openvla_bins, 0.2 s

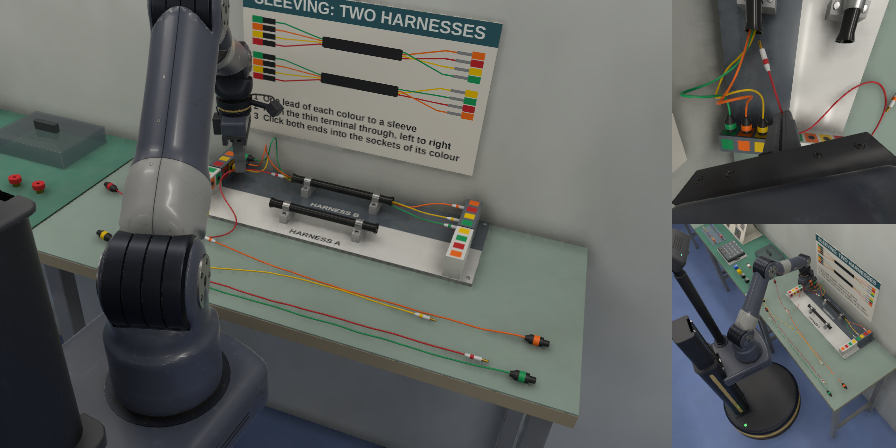R -198 -122 1295, 0 83 56, 3 56 -83, 1. Base. Camera 691, 6 -83 -55

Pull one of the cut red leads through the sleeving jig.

135 129 130 128 128 128 0 128 128 128
